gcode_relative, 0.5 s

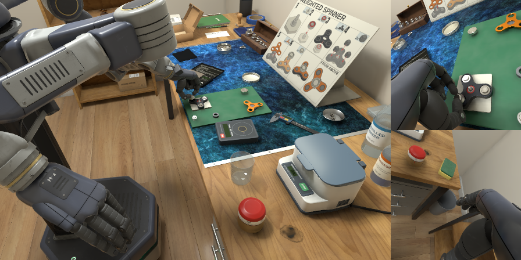R 267 -471 187, 0 0 -100, 94 -34 0, 96, tips 15 -12 123, 21 106 124, 4 106 125, -13 107 122, -28 104 102. L 462 115 36, 16 -6 -99, -77 -63 -8, 2, tips 18 -34 106, 19 -57 108, 7 -45 64, -10 -41 57, -22 -41 52. Base. Camera 429 -732 594, 3 76 -65, 100 -9 -5

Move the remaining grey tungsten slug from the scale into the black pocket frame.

T2 G91 G1 X-1.2 Y0.5 Z-8.0 A1.3 B3.2 C0.0 S0.0
